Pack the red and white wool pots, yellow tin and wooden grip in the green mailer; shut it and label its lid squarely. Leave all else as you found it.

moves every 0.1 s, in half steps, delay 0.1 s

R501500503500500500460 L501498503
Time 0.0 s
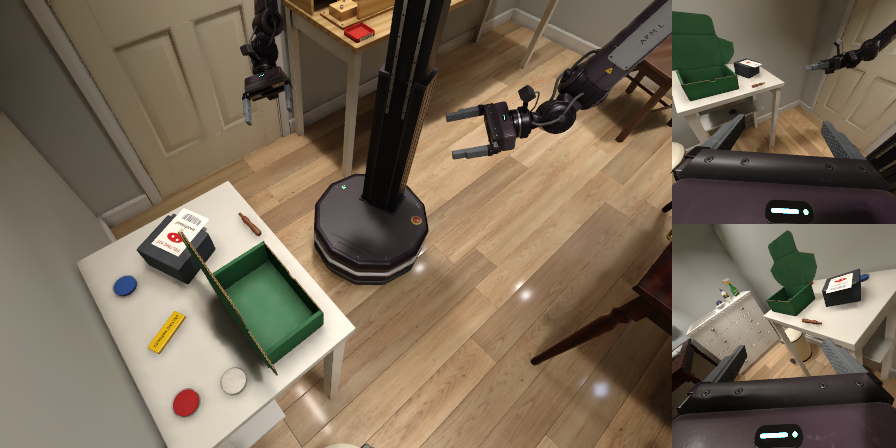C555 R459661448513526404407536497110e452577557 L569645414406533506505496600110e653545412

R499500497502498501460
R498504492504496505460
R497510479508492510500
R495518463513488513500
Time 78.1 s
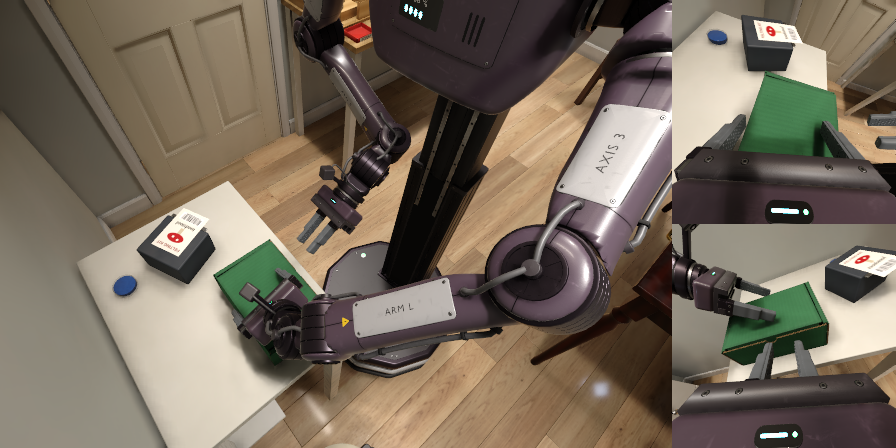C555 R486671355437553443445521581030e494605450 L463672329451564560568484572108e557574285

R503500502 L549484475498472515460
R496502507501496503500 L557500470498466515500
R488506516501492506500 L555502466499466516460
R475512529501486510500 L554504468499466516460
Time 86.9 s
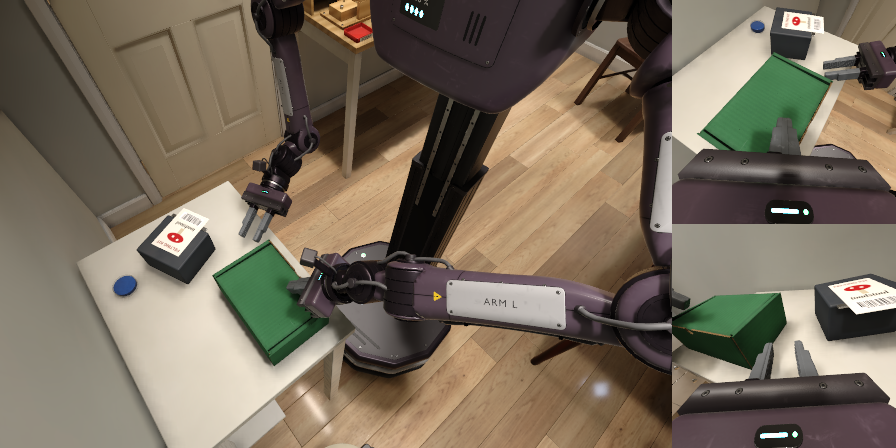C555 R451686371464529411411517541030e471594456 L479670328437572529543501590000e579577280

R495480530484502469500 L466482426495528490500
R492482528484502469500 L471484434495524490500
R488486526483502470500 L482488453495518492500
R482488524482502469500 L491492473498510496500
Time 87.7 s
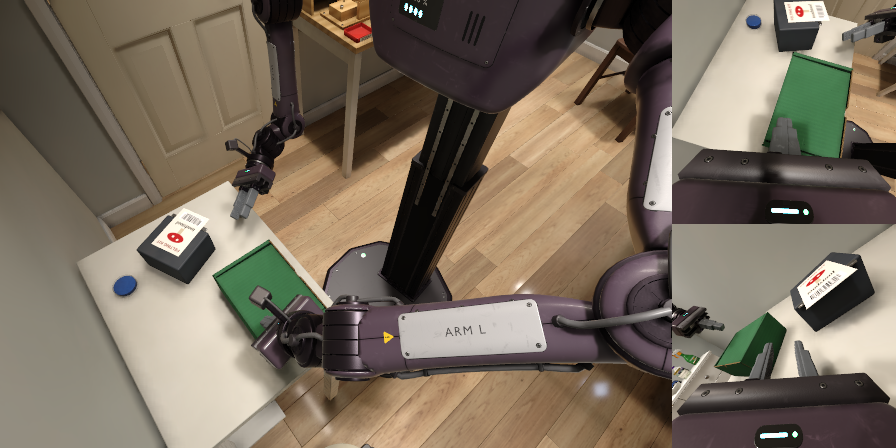C555 R443681381474521406433567533030e472592460 L471666310452579539562499578000e567568278

R468496513483504470500
R471496512482502469500
R471496512483502468500
R471496512484502469500
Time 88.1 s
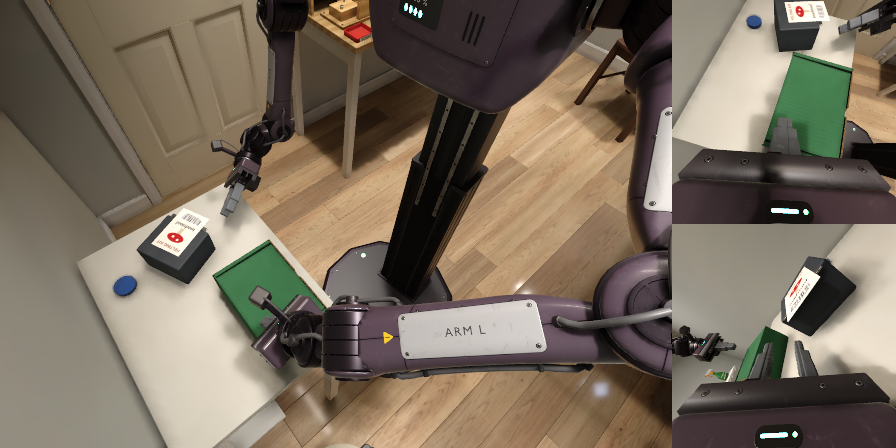C555 R435681384477514404452585524030e477597456 L471666310452579539562500578000e567568278

R468496513484502469500
R468496513484502469500
R468496513484504469500
R468496513483504470500
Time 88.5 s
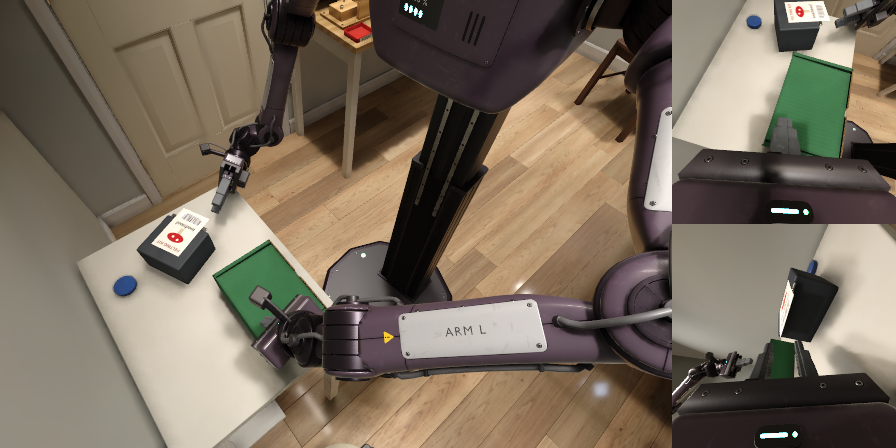C555 R428680387478507403476596513030e479601450 L471666310452579538562500578000e567568278

R471496512485502471500
R474496512487502475500
R482496510490502482500
R492496505493500488500
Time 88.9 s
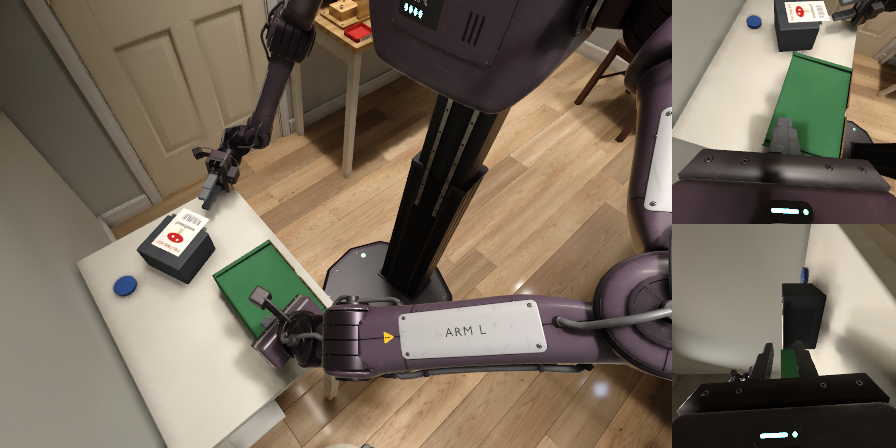C555 R421680390477501403496600502030e479604443 L471666310452579538562500578000e567568278

hold
R500498500
hold
R503498499
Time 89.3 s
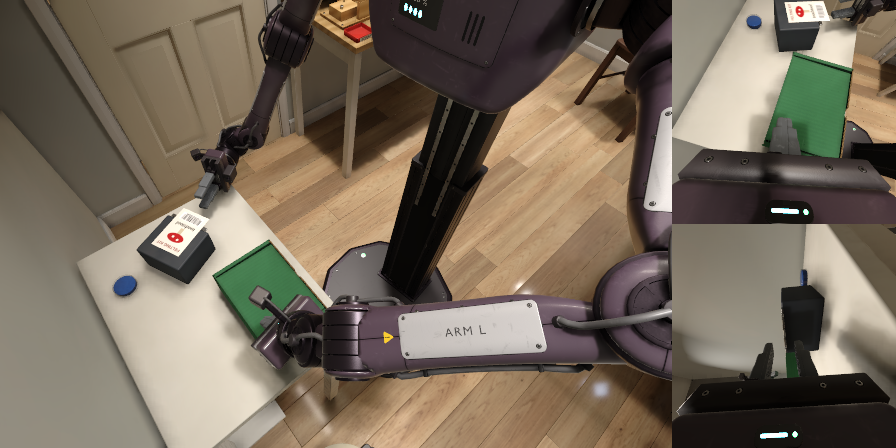C555 R420680391477500403500600500030e478604442 L471666310452579539562500578000e567568278

hold
hold
hold
R504498500 L504498500
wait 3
R501496487500502500500
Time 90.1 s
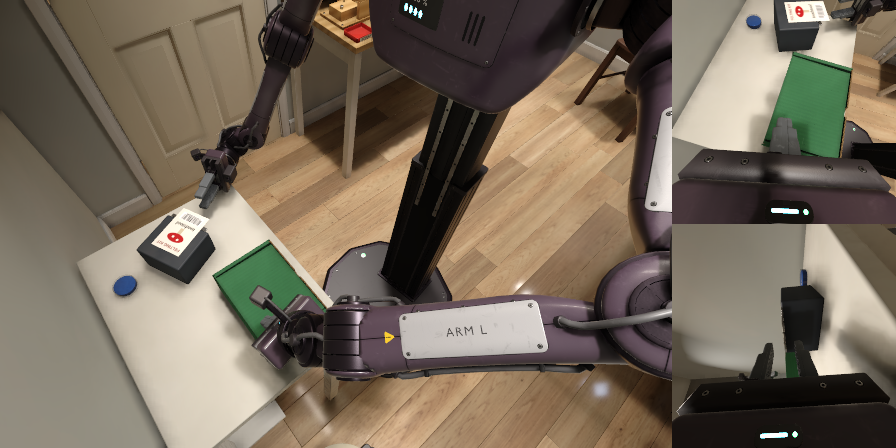C555 R420680390477500403500600500030e478604442 L471665310452579539562500578000e567568278

R498496473
R494496461
R492496452501502498500
R495496456
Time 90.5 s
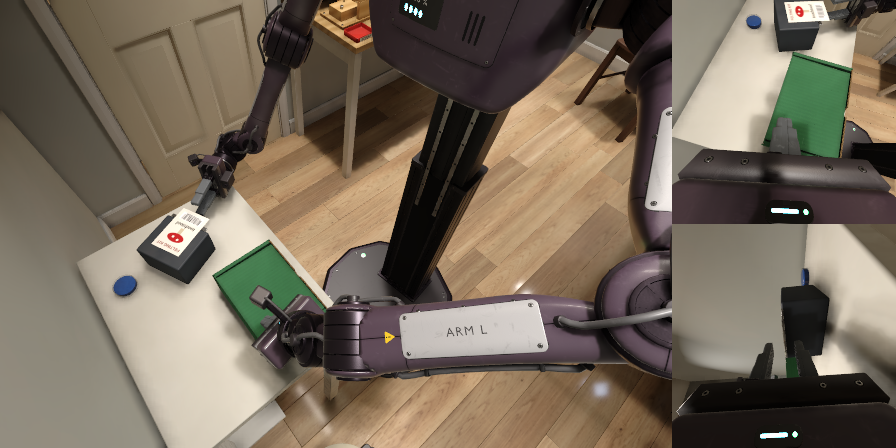C555 R419680382476500403500600500030e477604441 L471665310452579538562500579000e567568278

R496498469500500500500 L503498499
R498498485
hold
hold
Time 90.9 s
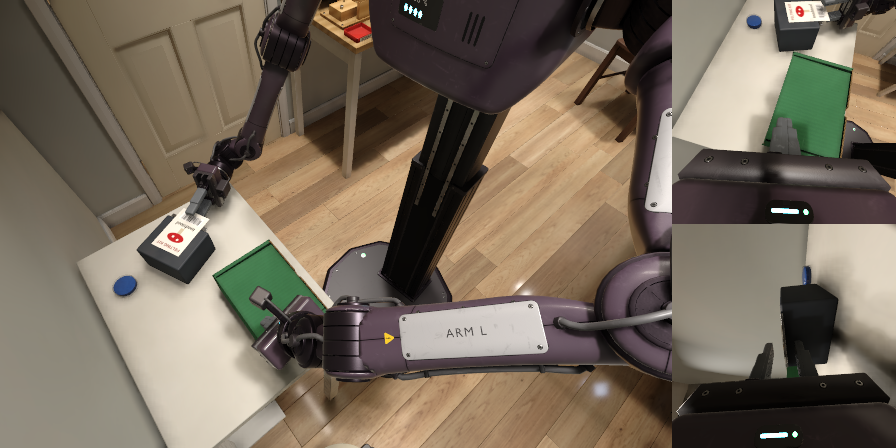C555 R418680378476500403501600500030e477604439 L471665310452579539562500578000e567568278

R503498502500500500470
hold
hold
R503496499
hold
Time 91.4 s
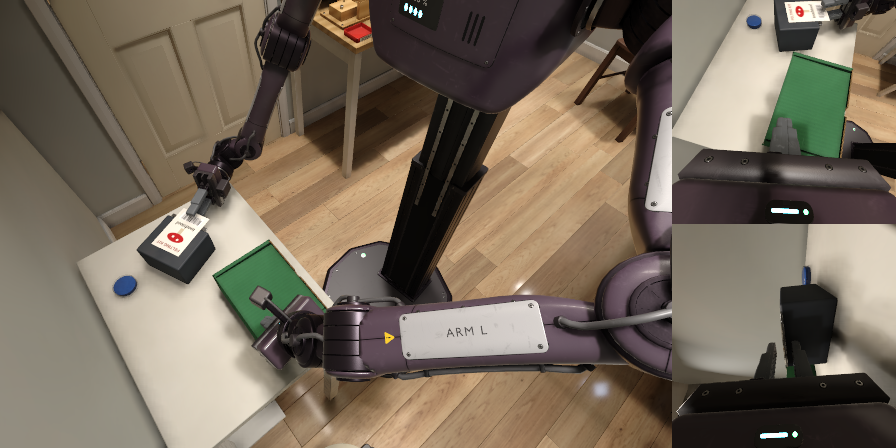C555 R418680378476500403501600500007e477604439 L471665310452579538562500579000e567568278

hold
hold
hold
R503484502
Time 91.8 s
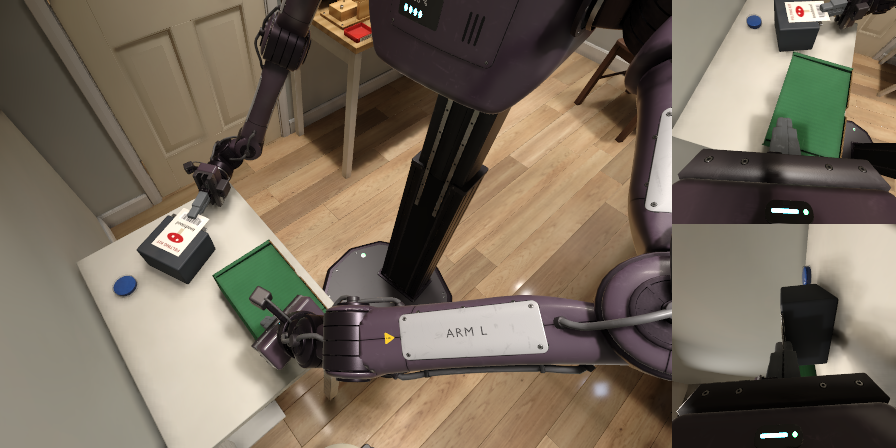C555 R418680378476500403501600500000e477604439 L471665310452579539562500578000e567568278

R503468502
R508442503
R521424497500504500500e472444592
R549442475501510498500
